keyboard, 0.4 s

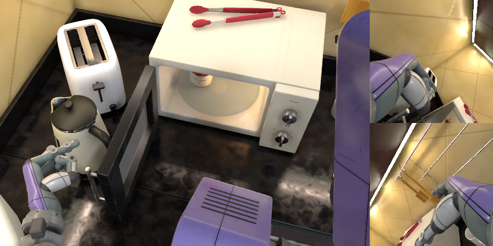R 490 544 526, -86 4 50, 49 -12 86, 96, tips 15 -12 123, 21 106 124, 4 106 125, -13 107 122. L -195 620 404, 57 2 82, 82 -1 -57, 0, tips 21 -44 80, 17 -47 124, 6 -44 75, -10 -40 66. Camera 887, 1 80 60, 100 -2 0

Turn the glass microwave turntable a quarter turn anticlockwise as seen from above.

R> r37
